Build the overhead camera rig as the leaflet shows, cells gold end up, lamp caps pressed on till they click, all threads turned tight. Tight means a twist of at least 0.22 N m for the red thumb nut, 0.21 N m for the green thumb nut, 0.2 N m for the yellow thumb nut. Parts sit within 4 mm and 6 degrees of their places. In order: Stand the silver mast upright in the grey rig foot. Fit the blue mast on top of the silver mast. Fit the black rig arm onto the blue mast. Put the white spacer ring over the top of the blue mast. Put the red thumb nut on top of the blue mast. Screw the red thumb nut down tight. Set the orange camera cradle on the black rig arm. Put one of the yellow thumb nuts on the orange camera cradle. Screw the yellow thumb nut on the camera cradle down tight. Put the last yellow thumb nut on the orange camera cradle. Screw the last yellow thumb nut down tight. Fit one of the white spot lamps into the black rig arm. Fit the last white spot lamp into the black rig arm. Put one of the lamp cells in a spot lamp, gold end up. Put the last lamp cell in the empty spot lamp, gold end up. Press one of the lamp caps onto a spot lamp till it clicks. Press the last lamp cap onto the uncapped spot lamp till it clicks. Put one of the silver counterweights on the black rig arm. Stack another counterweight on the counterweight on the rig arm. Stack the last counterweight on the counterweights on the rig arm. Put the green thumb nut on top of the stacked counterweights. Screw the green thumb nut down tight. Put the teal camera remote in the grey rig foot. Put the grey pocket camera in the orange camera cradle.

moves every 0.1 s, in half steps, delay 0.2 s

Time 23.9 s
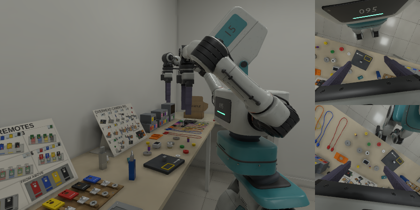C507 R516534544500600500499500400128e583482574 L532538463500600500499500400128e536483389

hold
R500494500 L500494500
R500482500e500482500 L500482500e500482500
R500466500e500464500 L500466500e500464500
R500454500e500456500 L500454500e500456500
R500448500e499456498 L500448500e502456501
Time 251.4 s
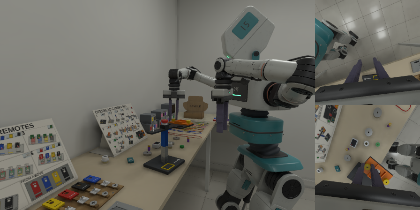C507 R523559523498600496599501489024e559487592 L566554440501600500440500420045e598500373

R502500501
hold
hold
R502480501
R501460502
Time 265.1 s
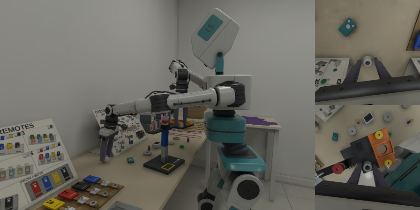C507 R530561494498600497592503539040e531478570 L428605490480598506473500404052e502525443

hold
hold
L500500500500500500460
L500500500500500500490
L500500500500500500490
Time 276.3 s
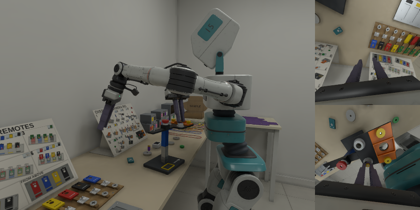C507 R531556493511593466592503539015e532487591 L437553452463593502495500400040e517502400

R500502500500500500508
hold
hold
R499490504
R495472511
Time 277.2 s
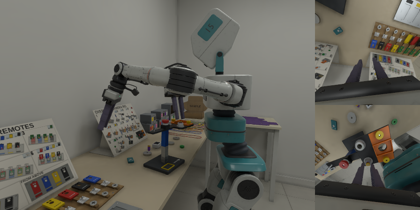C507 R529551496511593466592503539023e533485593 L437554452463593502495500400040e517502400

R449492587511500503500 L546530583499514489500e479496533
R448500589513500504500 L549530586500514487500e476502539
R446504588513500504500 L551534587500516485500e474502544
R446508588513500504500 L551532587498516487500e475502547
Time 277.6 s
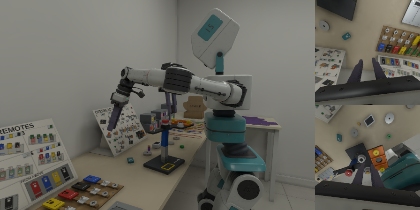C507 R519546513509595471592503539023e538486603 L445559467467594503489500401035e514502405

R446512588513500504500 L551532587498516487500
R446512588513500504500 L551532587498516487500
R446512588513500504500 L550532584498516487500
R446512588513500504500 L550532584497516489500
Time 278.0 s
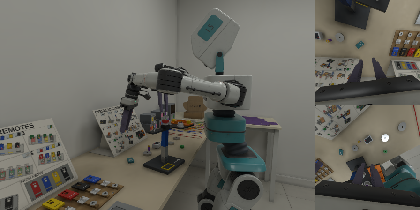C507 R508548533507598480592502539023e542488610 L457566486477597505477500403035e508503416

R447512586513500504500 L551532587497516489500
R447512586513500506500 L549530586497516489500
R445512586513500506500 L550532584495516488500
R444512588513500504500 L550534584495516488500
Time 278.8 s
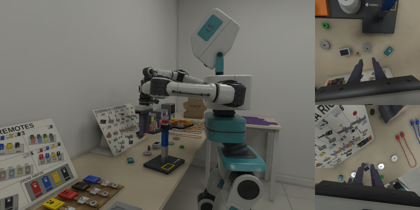C507 R484553571502600498592499540023e545492615 L479581523496600501454500411035e501510450

R490502514502500501500 L512542522
L504528507
L499514502
L500506500
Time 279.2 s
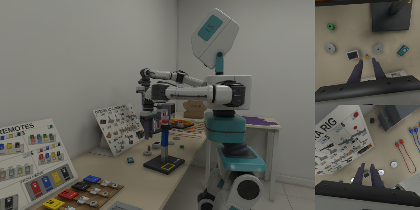C507 R479554579501600499592500540023e545494615 L486591534500600499450499414035e503516461

L500502500501502498500
hold
L500498500500500500500
hold
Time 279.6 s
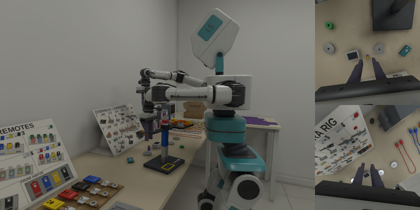C507 R479554579501600500592499540023e545494615 L485593534500600500449500414035e503517461

hold
hold
L501522498
L501542498
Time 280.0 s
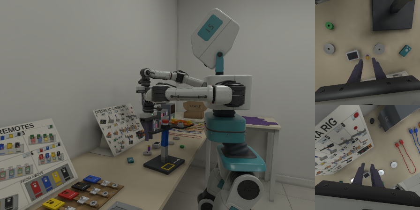C507 R479554579501600500592500540023e545494615 L486593534500600500449500414035e503517461

L501548498
L500540500500500500465
L500528500
L500514500
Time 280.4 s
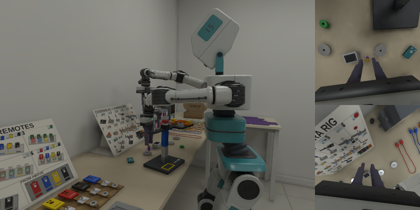C507 R479554579501600500592500540023e545494615 L486601533500600500449500414035e503520461

L500504500
hold
hold
hold
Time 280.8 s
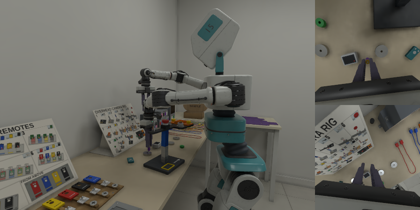C507 R479554579501600500592500540023e545494615 L486604534500600500449500414015e503523462

hold
L500480500
L504456499500502500500
L515434498500506500500
L528422496498510499500e498448491
L533426495498512499500
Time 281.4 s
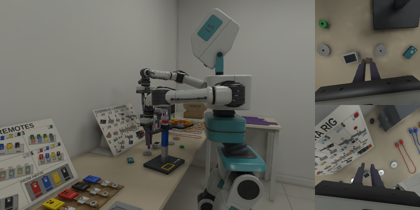C507 R479554579501600500592500540023e545494615 L486600534500600500449500414015e503520461

L531440495498510499500
R500500500 L522462496
L511482499
L504494499
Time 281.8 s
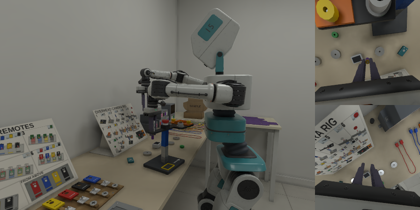C507 R479554579501600500592500540023e545494615 L492584533499600499442499418015e502510459

L502498501
hold
hold
B499500501
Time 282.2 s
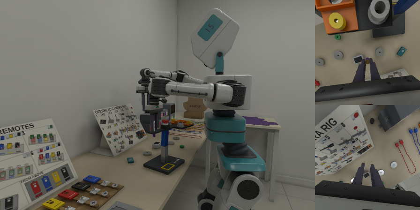C507 R479554579501600500592500540023e545494615 L494581532500600499442499419015e502509458

B500500511
B500500527
R497500497 B501500544
L499500496 B501500555
L499500496 B501500559
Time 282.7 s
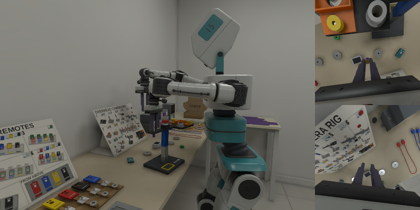C507 R477554575500600500590500543023e540494613 L493581529500600499445499416015e504509455

R501500498 B500500555
B500500544
R501500502 L501500502 B501500528
hold
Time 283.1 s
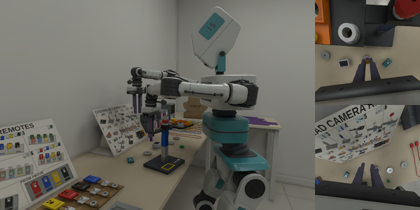C507 R466554552501600500581499558023e522494601 L490582509500600499460499408015e514509438

R500500506 L499500504
R501500504
hold
hold
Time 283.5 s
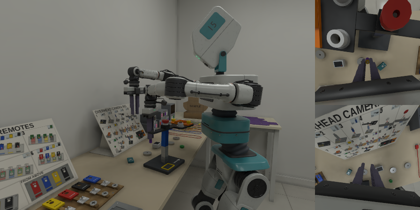C507 R463554545501600500579499562023e517494597 L489582504500600499465499406015e517509435

hold
hold
R514492517500502500540 L500476500500502500500
R529484536500506500540 L502450501500504500500
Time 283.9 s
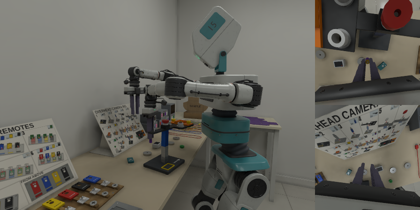C507 R463554546501600500579500562023e517494597 L489582504500600499465499406015e517509435

R545476558500514500540 L506422502498510499500
R553474573500524500540 L510404501498516501500
R555472581500530500540 L518396501498516501500
R554474585501534498540 L530400503498516501500
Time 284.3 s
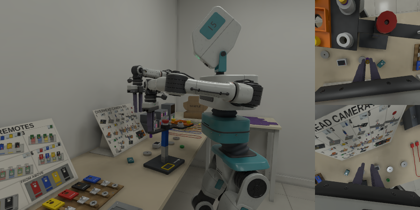C507 R471550555500600500583500556042e526493609 L490569504500600499460498409015e518501435

R549478588501536498540 L548412506498518499500
R543482592501536498500 L563430507498516499500
R535488596501536498500 L577456509498516499500
R527494598501536498500 L581482510498514499500
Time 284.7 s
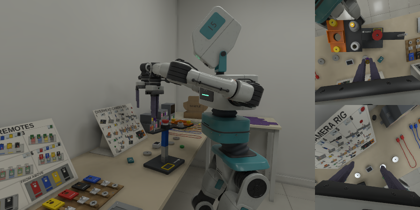C507 R481545571500600500594500535111e536495620 L497550505498600498449497414015e520493435

R510506599501536498500 L561508506498508499500
R493516600502536501500e535516523 L534528504501504498500e501500498
R476528593502534499500 L514530502501502498500e499504498
R460536584502534501500 L504520501e496510499
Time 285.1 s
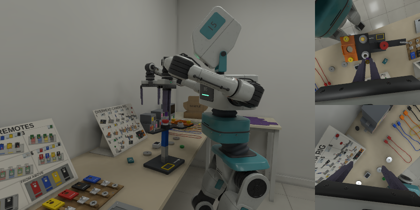C507 R487544593500600499600500508111e548500630 L513545506497600496441495419015e521489435

R448546576502536501500
R439550569502536501500 L498504499
R437554564502534501500
R437556562502534501500
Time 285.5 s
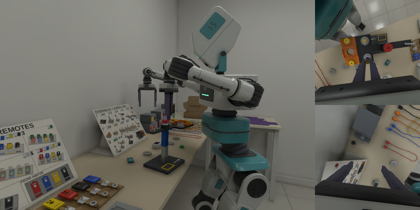C507 R479552612500600499598500481111e550502631 L514549507498600497440496420015e521490434

R440560559501532502500
R446564555501526502500
R461568538501516502500
R476572518
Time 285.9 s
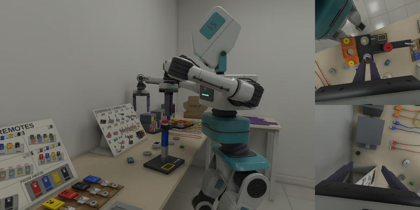C507 R466564627501600499590499456111e540504626 L514549507498600497440496420015e521490434

R488584505
R496596501502500501500
R498592499
R499578498
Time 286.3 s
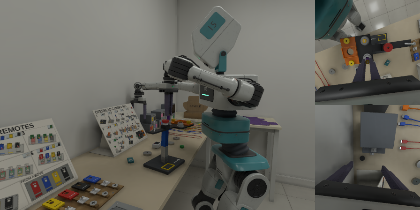C507 R461581632500600499586499449111e535509623 L514549506498600497440496420015e521490434

R501550498
R500526500
R500510500
hold
